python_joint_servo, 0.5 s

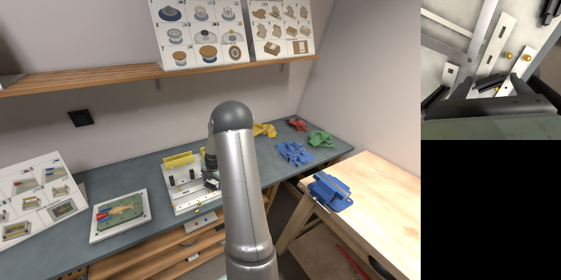R joints 15 37 0 109 1 33 45, 513 -125 903, 0 0 -100, -87 -50 0, 88. Torso joints 578. Base. Camera 12 114 1604, 73 -33 -60, -41 -91 0
arm.servo_j([0.259, 0.654, -0.003, 1.911, 0.011, 0.576, 0.777])
arm.gripper.move(0.088)
torso.move(0.578)
base.move(0.000, 0.000, 0.000)

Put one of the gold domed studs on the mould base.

arm.servo_j([0.259, 0.665, -0.003, 1.912, 0.011, 0.563, 0.777])
arm.gripper.move(0.085)
